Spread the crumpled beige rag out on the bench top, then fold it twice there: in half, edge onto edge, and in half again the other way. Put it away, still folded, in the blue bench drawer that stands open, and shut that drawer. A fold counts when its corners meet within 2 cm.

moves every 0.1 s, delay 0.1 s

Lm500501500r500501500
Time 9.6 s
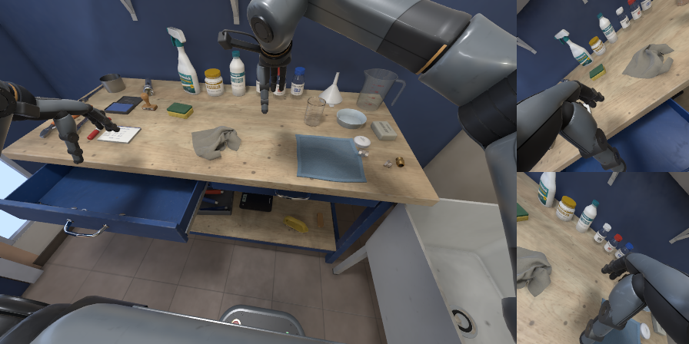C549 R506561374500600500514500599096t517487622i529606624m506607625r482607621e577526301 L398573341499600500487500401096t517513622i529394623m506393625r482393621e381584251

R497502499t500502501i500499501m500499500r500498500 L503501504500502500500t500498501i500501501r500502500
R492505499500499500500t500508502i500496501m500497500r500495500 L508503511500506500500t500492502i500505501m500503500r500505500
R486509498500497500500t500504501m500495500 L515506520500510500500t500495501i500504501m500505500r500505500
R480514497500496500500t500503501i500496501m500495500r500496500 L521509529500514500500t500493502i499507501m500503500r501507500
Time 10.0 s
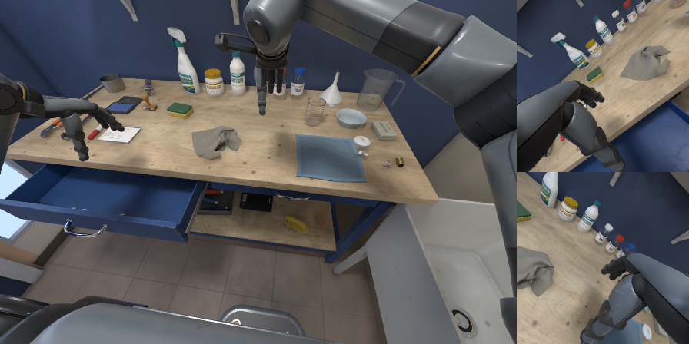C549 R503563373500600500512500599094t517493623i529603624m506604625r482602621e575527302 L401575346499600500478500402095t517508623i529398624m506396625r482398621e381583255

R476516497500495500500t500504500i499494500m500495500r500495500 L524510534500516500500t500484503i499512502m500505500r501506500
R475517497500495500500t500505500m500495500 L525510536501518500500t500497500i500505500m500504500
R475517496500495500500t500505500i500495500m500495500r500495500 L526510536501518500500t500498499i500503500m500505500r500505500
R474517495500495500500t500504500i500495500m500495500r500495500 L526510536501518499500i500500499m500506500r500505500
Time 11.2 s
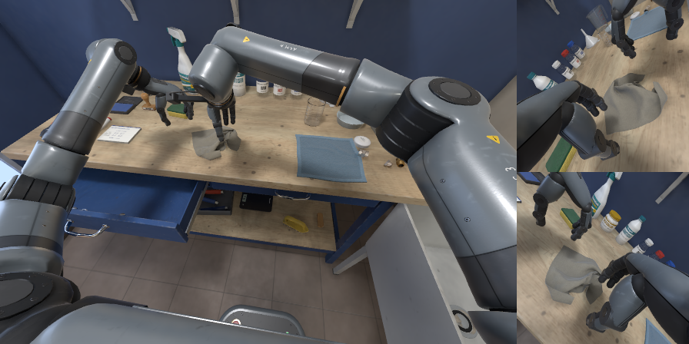C549 R471584368500600500492500600056t517510624i527582625m506583625r484583621e556535306 L432588391500600500417500444057t517490624i527417625m506416625r484417621e398572296

R482525497500496500500m500495500r500495500 L519520525501513500500t500497500i500505500m500505500r500505500
R490527498t500503500i500495500m500496500r500497500 L511525514501507500500t500498500i500505500m500505500r500505500
R495526498t499503500m500496500r500497500 L505526506501503500500t500496500m500505500r500505500
R498523499t499504500 L502523502m500504500
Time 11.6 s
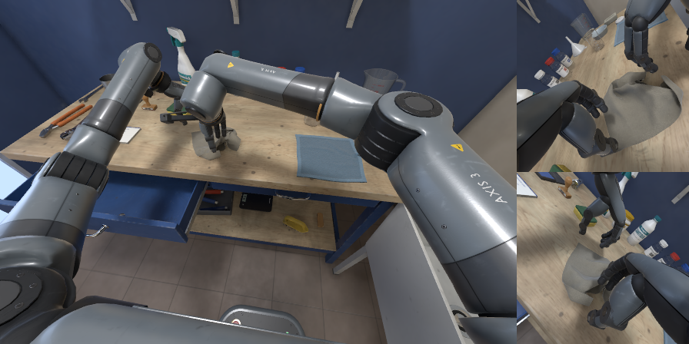C549 R465596367500600500488500599046t517515624i526577625m506577625r485577621e549540306 L439598400500600499409500458046t517484624i526423625m506421625r485422621e410569307

R500515500t500503500i500497500 L500516500t500492499i500505499m500503499
R501507500t501511498i499493499m500496499 Lt501485497i499509498m500505499
Rt500502500i500498500m500499500 Lt500501500i500499500m500501500
Rt500499500i500501500m500501500 Lt500505501i500497501
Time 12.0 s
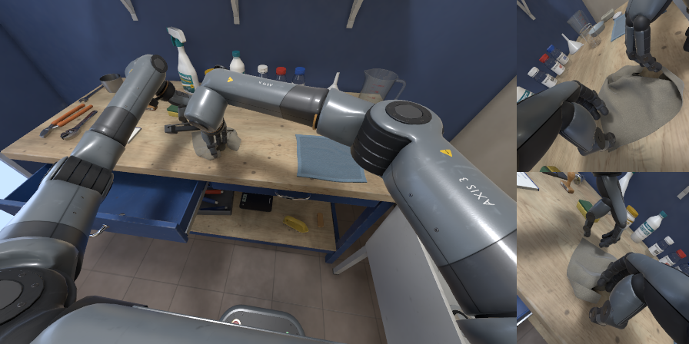C549 R464601367500600500488500599035t517522623i526572624m506574624r485576621e549543307 L440604400500600500409500459029t518474622i526430624m506426624r485424621e411572307

Lm500498501
hold
R500501500t500499500i500501500 L500501500
R500505500 L500504500
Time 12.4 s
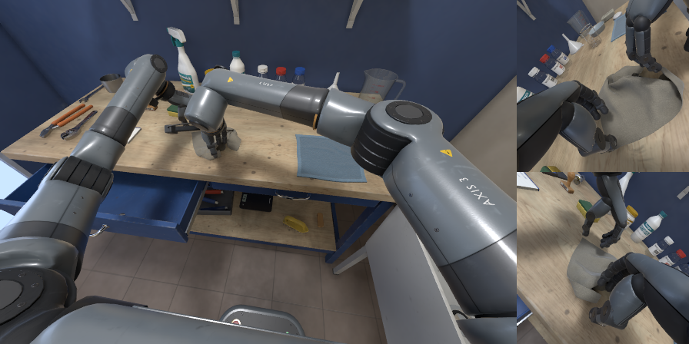C549 R464601367500600500488500599040t517519623i526574625m506575624r485576621e549543307 L439603400500600500409500459039t517481624i526425625m506425625r485424621e411572307

R500511500 L500508500
R500513500 L500510500
R500514500 L500510500
R500514499 L500510500
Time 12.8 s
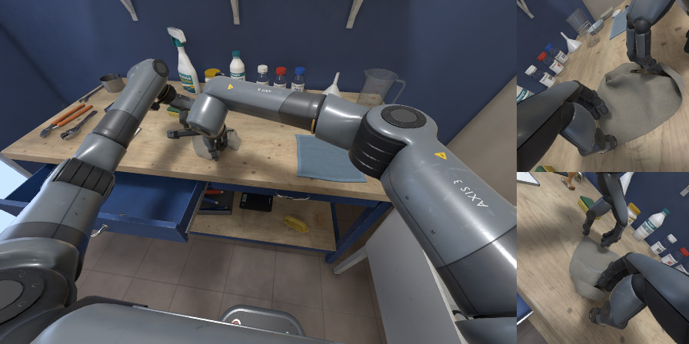C549 R464606368500600500488500599040t517518623i526575625m506575624r485576621e549544307 L439607400500600500409500459040t517481624i526425625m506425625r485424621e411573307

R500512499 L500509499
R500508500 L500506499
R500504500t500503500i500497500m500497500r500496500 L501504500t500497500i500503500m500503500r500503500
Ri500499500m500499500r501494500 L501503500t500494499i500503499m500502499
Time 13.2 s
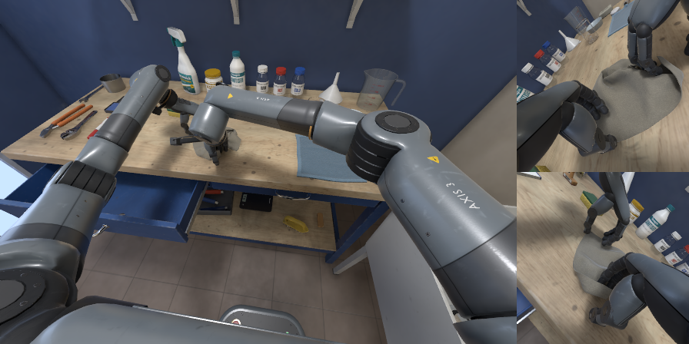C549 R464610367500600500488500599040t517518623i526575625m506575624r485575621e548547307 L439610400500600500409500459039t517481624i526425625m506425625r485425621e412574306

Rt500508499i500496500m500498500 L500503500t500497500i500503500m500503500
R500500500t500501500i500499500r500498500 L500503500i500501500
R500501500t500504500i500497500m500498500r500497500 L500503500t500498500i500502500m500503500r500503500
R500502500t500500501m500498500r500499500 Li500501500m500501500r501506500
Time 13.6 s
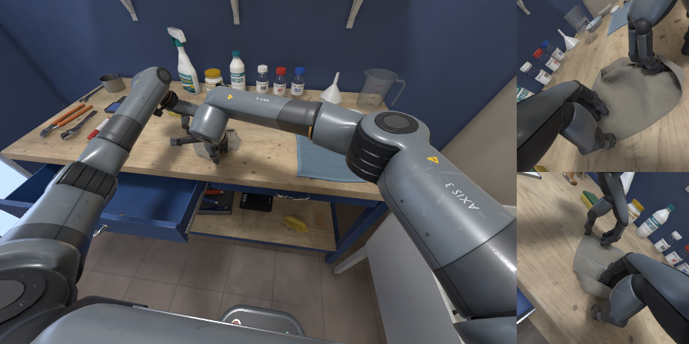C549 R464611367500600500488500599033t517523623i526572625m506573624r485570621e548547307 L439612400500600500409500459033t517478624i526428625m506428625r485427621e412575306

Ri500499500m500499500r500497500 Lt500493498i500504499m500502499r501507500
Rt500505499i500496500m500498500r500497500 L501501499t500499500i500501500r500504500
Rt500501500i500498500m500498500r500501500 L501502499t500495499i500503500m500502500r500503500
R500502500t500504499m500499500r500498500 L500503500t500492498i500505499m500503499
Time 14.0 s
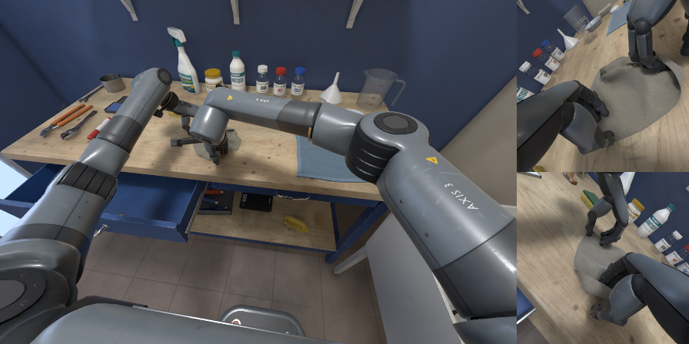C549 R464611367500600500488500599028t517526623i526569625m506571624r486567621e548547307 L440612400500600500409500459026t517473623i526431624m506430624r486434621e412575306

R500503500t501507498i500497499m500498499r500498500 L500504500t501489498i500506499m500503500
R500504500t500499500i500501500m500498500r500501500 Lm500503500r500502500
R500504500i500501500 Lt500497500
R500504500 L499504500t500501500r500503500
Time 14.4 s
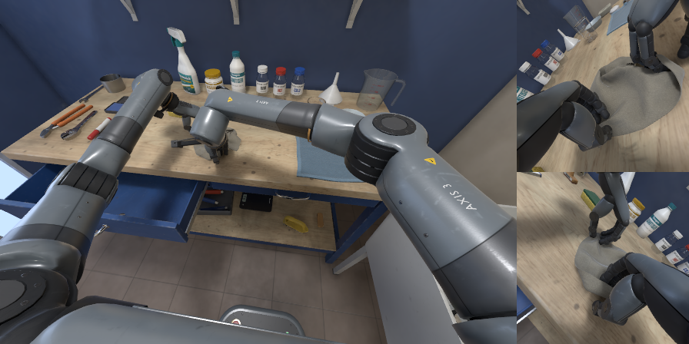C549 R464612368500600500488500599022t517529623i525567624m506569624r486567621e547548307 L440613400500600500409500459012t518464621i525437623m506434624r486436621e412575306

R500504500 Lt499503501m500501500r500503500
R500505500 Lt499504502i500499501
Rt500501501i500499501m500497501r500497500 Lt500502501i500500501
R500504500t500501500i500501500m500500501r500495500 L499505500t500496499i500502500m500502500
Rt500505499i500498500m500499500r500495500 Lm500503500r500501500
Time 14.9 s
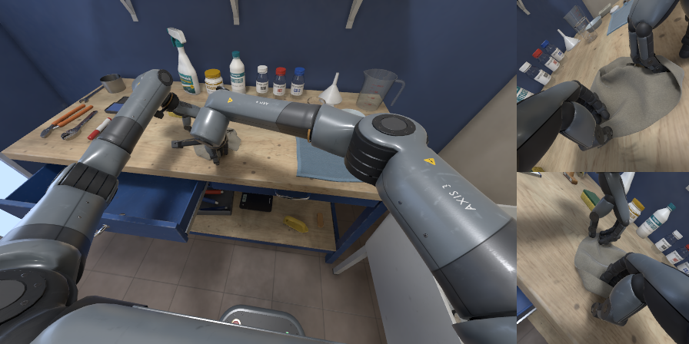C548 R464612368500600500488500599024t517527623i525567624m506568624r486568621e547548307 L440613400500600501409500459013t517466622i525437624m506435624r486439621e412575307

Rt501511497i500494498m500497499r500495500 Lt500499500i500501500m500502500
Rt501513497i499493499m500496499 Lt500502501r500502500
Lt500504502i500499501m500499501
Rt500501500i500499500m500499500r500499500 Lt500501501i500500501m500500501
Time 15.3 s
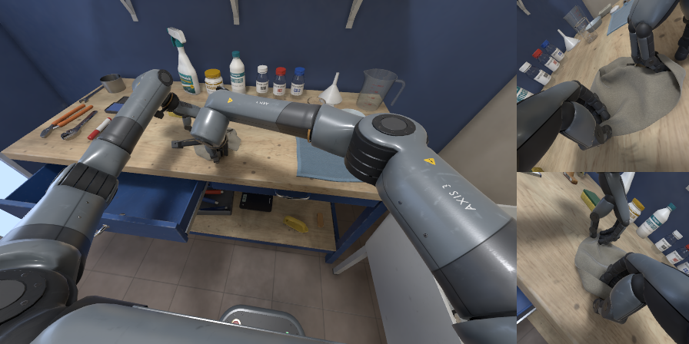C548 R464612368500600501488499599011t518536621i525563623m506565624r486562621e547548307 L440613400500600501409501459009t517464622i525439623m506437623r486440621e412575306

Rt499492503i500502501m500500501 L498505500t500496499i500502500m500502500r500501500
R500504500t499493502m500502501r500498500 Lt501492497i500505498m500504499r500502500
Rt500500501i500499500m500500501 L498505500t501493498i500505499
Rt501507498i500496499m500498500r500498500 Lt500497499i500503500m500502500
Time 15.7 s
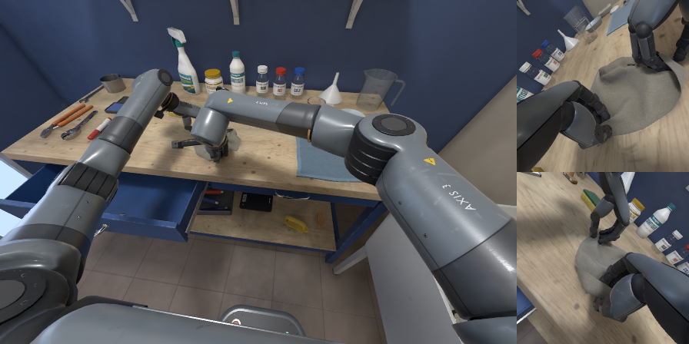C548 R464612368500600501488499599010t517535622i525561624m506563624r486561621e547548307 L440613400500600501409501459005t517461622i525440623m506439624r486442621e412575306

Rt501508498 Li500500501
R500505500t500504499i500498500r500498500 Lt500498500i500501500r500501500
Rt500504499i500497500m500498500 L498505501t500496499i500502499m500501500
Rt500503499 Li500503499m500502500r500501500
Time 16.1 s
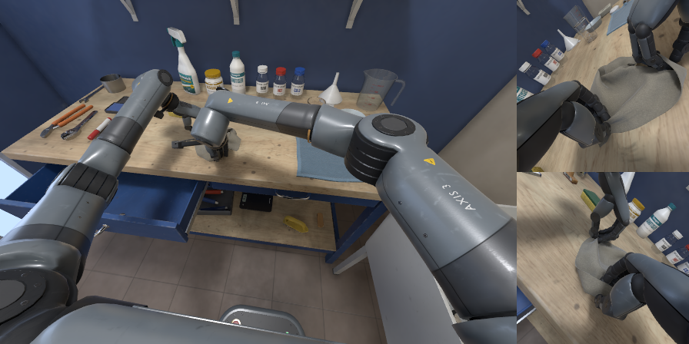C548 R464613368500600501488499599002t518541621i525558623m506561623r486559621e547548307 L440613400500600501409500459000t518458621i524443623m506441623r487443621e412575306

Rr500499500 Lt500496499r500501500
Rt500504499i500497499m500499500r500499500 Lr500501500
Rm500499500 Lr500501500
Rr500499500 Lt501496499i500504500m500501500r500501500
Rm500499500r500499500
Rt501504499i500496499 Lt501495498i500504499r500501500
Rm500499500r500499500 Lt501494498i500505499m500502500r500502500
hold
R500502500r500499500 L499502500
R499492501m500499500 L499493500t501493498
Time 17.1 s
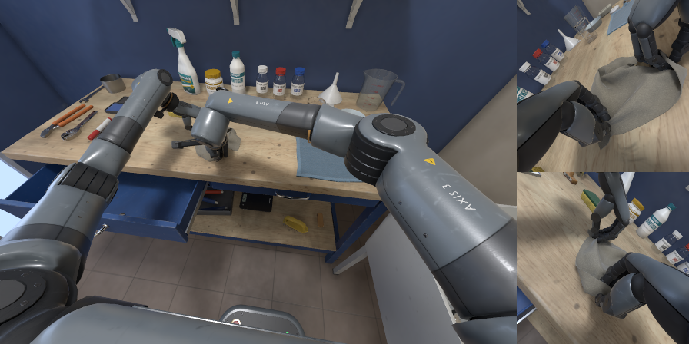C548 R464613368500600501488499599000t518543621i524558623m506558623r487556621e547548307 L440613400500600501409501459000t517458621i524444624m506445623r487447621e412575307

R500480502t500505498 L500480500i500505498r500501500
R503469505501500500500i500495499 L503467500501498499500m500501500
R509464508502500500500r500499500 L506462501502495498500t501493498i500506498
R517463515504500500500 L510463505502491497500m500502499
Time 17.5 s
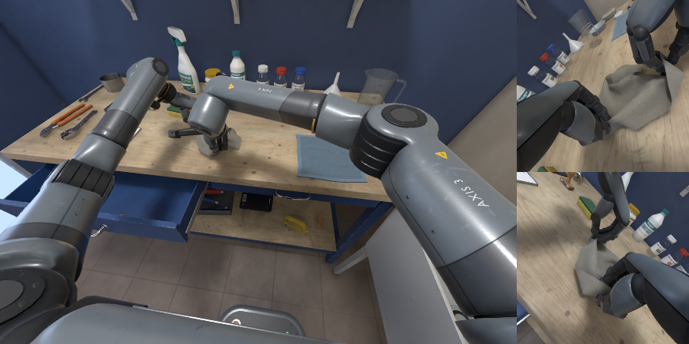C549 R465603369500600501488499599000t517543621i524557624m506557623r487555621e549544307 L441603400501600501410501457000t517457622i524443624m506445624r487447621e411573306

R524464522506501499500 L513465509503488496500
R527466525506501499500m500499500 L514466511505487495500t501493497r500501500
R528466526506501499500 L514466511505486495500
R528466525507501499500 L515466511505485495500
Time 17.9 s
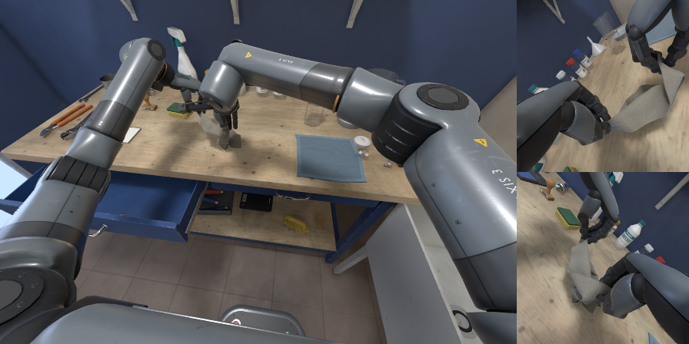C549 R475588379501600509489491599000t517543621i524557624m506557623r487554621e555537306 L446588404506600507419509442000t517457622i524443624m506445623r487448621e410571307

R529466525507501499500i500495498 L516466511506486496500
R530469527507501500500 L516468511506486497500
R530470528507501500500 L517470512506486497500
R530471528507501499500 L518472512507486497500
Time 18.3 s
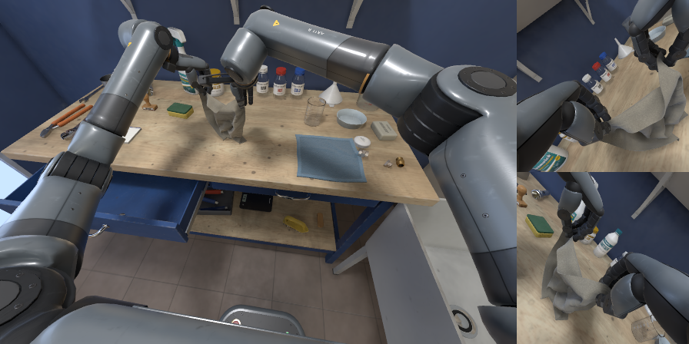C549 R488573391502598519490481598000t517543621i524557624m506557623r487554621e562531306 L453573410509598517435519427000t517457622i524444624m506445623r487449621e412570308

R531472529507501499500 L518472512507486497500
R531474529507501499500 L518472512507486497500
R531474529507501499500 L519474512506486498500
R530475528506501499500 L518475511506487498500
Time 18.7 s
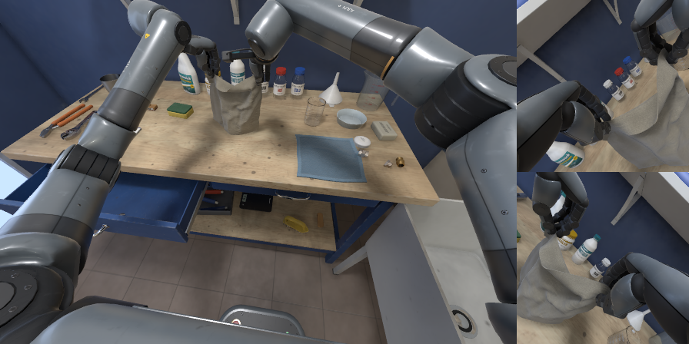C549 R501561404504596529491471595000t517543621i524557624m506557623r487554621e566528304 L461561416509595528452529417000t517457622i524444624m506445623r487449621e416568311

R526478525505501500500 L516478510506489499500
R518484518504500500500 L511484507504492500500
R511490511503500499500 L506490504503494500500
R505495505 L503495502
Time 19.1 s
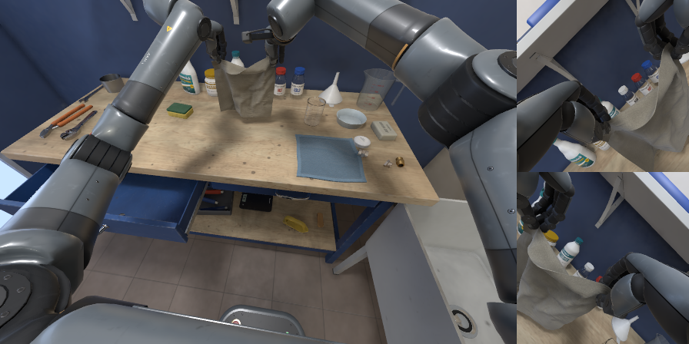C549 R511553413505593535491465593000t517543621i524557624m506557623r487554621e566527304 L466552420505593536465535413000t517457622i524444624m506445623r487449621e421565314

R501499501501500500500
hold
hold
R500500499
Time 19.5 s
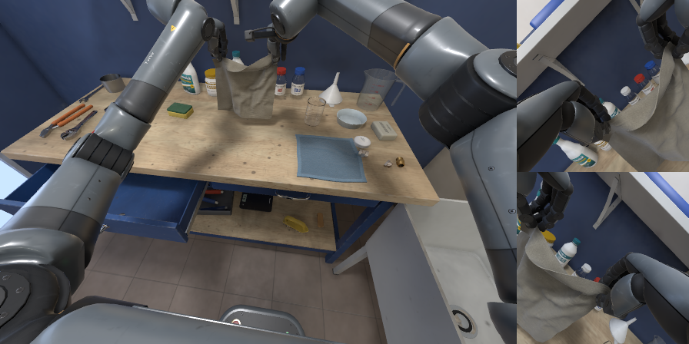C549 R512552414505593536491464593000t517543621i524557624m506557623r487554621e566527304 L467552420505593537467536413000t517457622i524444624m506445623r487449621e423564315

hold
hold
hold
hold
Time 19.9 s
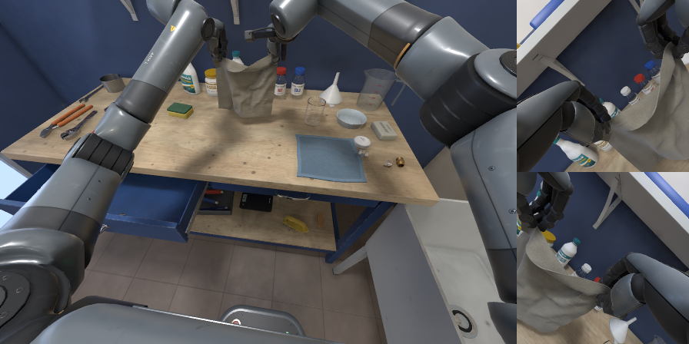C549 R512552414505593536491464593000t517543621i524557624m506557623r487554621e566527304 L467552420505593537467536413000t517457622i524444624m506445623r487449621e423564315

hold
hold
hold
hold
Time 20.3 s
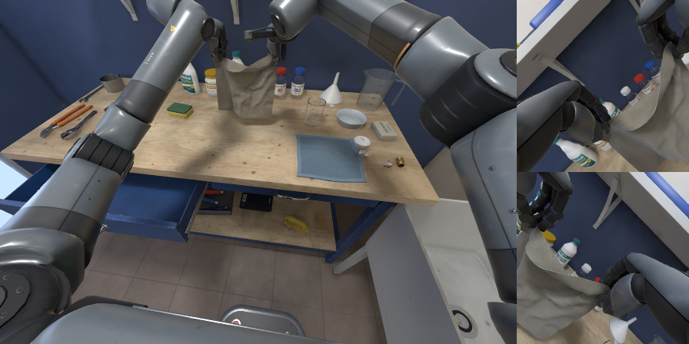C549 R512552414505593536491464593000t517543621i524557624m506557623r487554621e566527304 L467552420505593537467536413000t517457622i524444624m506445623r487449621e423564315

hold
hold
hold
hold
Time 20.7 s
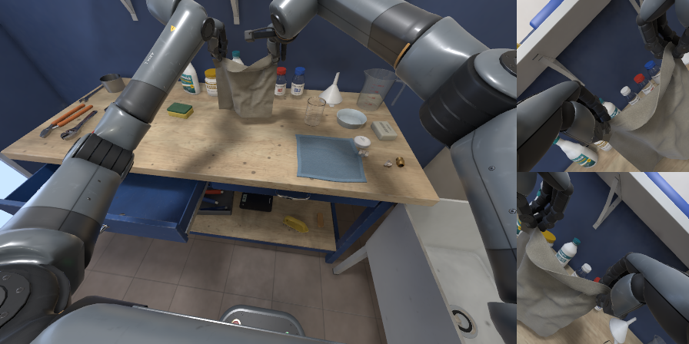C549 R512552414505593536491464593000t517543621i524557624m506557623r487554621e566527304 L467552420505593537467536413000t517457622i524444624m506445623r487449621e423564315

hold
hold
hold
hold
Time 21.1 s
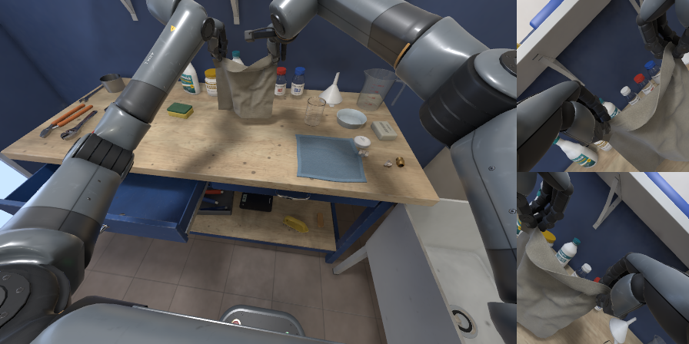C549 R512552414505593536491464593000t517543621i524557624m506557623r487554621e566527304 L467552420505593537467536413000t517457622i524444624m506445623r487449621e423564315

hold
R506502500 L495503502500500499500
R510503501501501500500 L492505504501500499500
R508502501 L494503503
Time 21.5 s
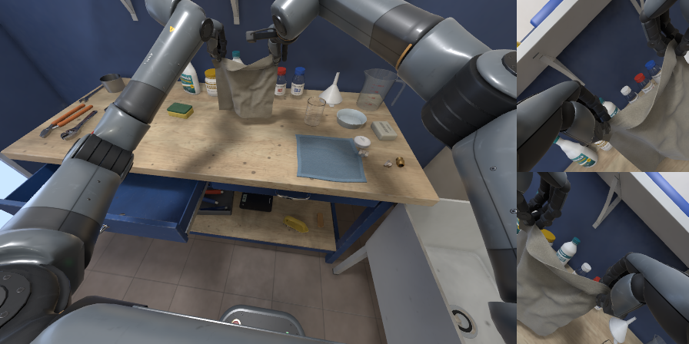C549 R514553414505593537492464593000t517543621i524557624m506557623r487554621e567527304 L465553421505593537467536413000t517457622i524444624m506445623r487449621e422564315

hold
R501500500
hold
hold
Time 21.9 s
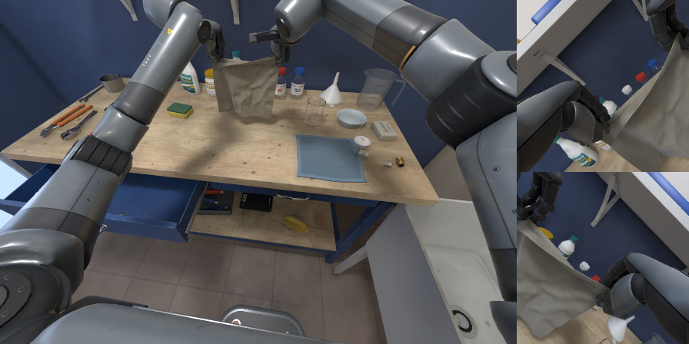C549 R515553415505593537492463593000t517543621i524557624m506557623r487554621e568527304 L464553422505593538467537413000t517457622i524444624m506445623r487449621e422565314

L500500500
hold
hold
hold
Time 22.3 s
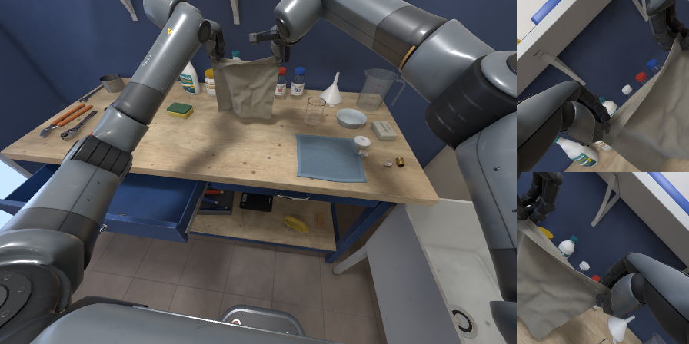C549 R515553415505593537492463593000t517543621i524557624m506557623r487554621e568527304 L464553422505593538467537413000t517457622i524444624m506445623r487449621e422565314

hold
hold
hold
hold
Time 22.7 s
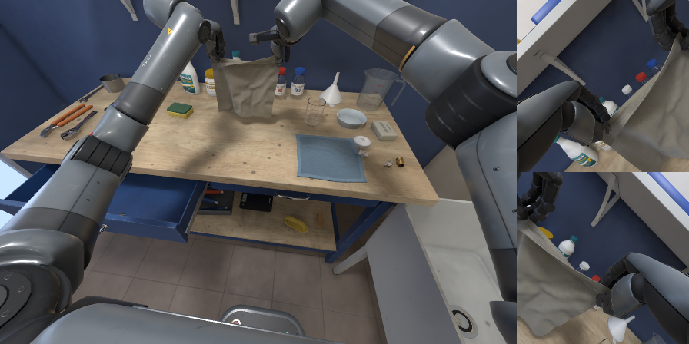C549 R515553415505593537492463593000t517543621i524557624m506557623r487554621e568527304 L464553422505593538467537413000t517457622i524444624m506445623r487449621e422565314

R500512499 L500512499
R499524496500499501500 L500525496
R497529481e522512497 L497530482499500500500
R495527465e530507493 L495527466
